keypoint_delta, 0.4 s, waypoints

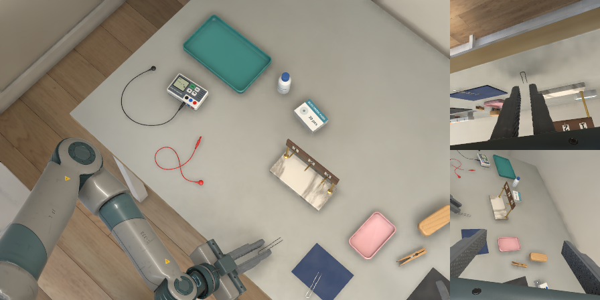R 312 1228 135, -5 56 83, 85 -41 33, 128. L 72 1509 287, 69 57 45, -54 -1 84, 16. Camera 1546, -1 94 33, 100 1 0

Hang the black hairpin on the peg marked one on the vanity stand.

R499500500501500500501499500 L504522502500500500500500500
